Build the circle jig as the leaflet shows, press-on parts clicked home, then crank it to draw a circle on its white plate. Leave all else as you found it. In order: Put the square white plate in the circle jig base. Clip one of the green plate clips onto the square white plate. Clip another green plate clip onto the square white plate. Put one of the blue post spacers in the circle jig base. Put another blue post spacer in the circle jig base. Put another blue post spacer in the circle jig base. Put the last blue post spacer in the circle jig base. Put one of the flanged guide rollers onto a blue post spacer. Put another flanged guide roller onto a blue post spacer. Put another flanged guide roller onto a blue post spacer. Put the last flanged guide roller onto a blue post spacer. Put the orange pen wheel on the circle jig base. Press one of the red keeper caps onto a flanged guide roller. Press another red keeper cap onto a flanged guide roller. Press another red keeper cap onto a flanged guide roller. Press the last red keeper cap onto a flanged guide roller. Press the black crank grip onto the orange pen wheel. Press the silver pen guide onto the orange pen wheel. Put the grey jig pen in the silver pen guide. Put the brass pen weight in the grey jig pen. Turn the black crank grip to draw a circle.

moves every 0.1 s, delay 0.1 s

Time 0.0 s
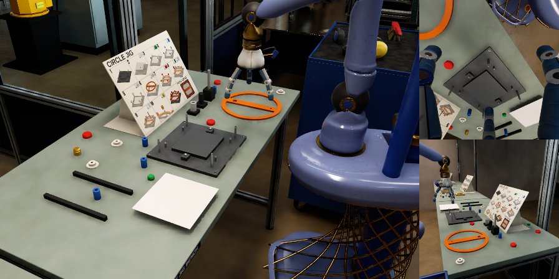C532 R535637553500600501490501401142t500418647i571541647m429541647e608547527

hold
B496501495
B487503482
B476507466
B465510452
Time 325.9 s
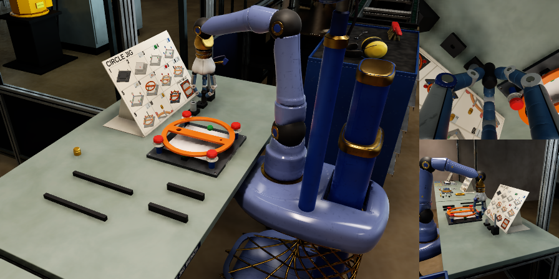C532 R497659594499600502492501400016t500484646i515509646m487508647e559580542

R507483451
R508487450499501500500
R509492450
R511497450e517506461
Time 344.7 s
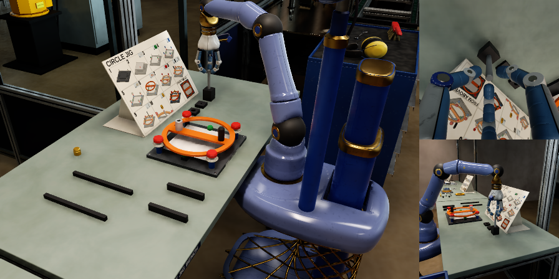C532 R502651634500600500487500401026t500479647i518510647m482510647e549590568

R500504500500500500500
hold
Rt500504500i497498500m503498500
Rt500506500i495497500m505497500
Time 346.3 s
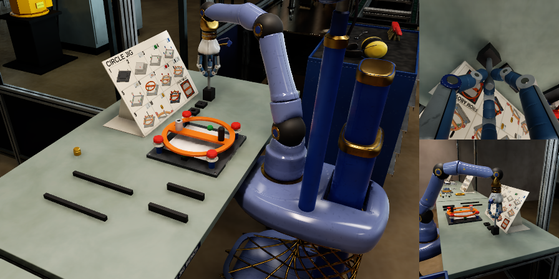C532 R502654634500600501488501401007t500489647i510506646m490506647e549589568

R499471497
R498466493
R494468479
R490474465
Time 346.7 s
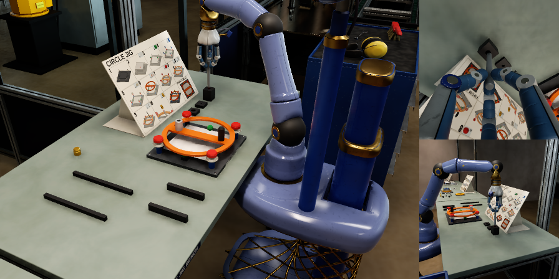C532 R502642633500600501488501401007t500489647i510506646m490506647e549589567

R487479456
R486483454
R486485453499501500500
R486486452
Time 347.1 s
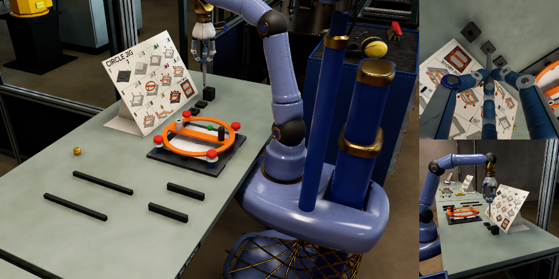C532 R496633615500600501488501401007t500489647i510506646m490506647e551584556

R486487452
R486489453
R486493452
R486496451
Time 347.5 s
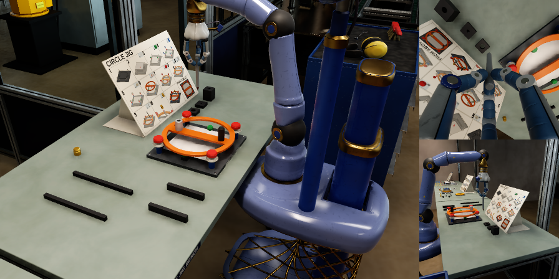C532 R490627594499600501487501401007t500489647i510506646m490506647e554581546

R486500451499501500500
R486503451
R486505452
R486505452
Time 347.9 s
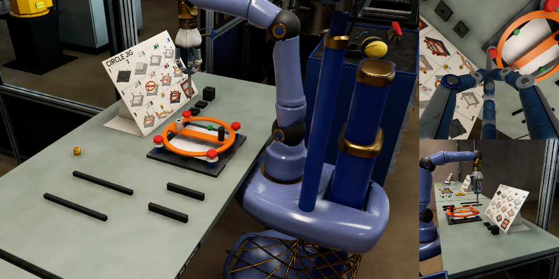C532 R484627572500600501486501401007t500489647i510506646m490506647e556580538

R487505456
R488504461
R490504468
R493503475
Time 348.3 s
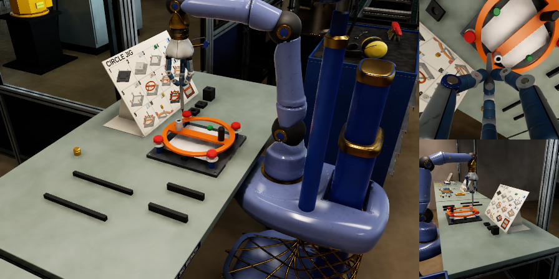C532 R477629552499600501486501401007t500489647i510506646m490506647e556580535

R496501486500501500500
R499500496
R500500501499500500500
hold
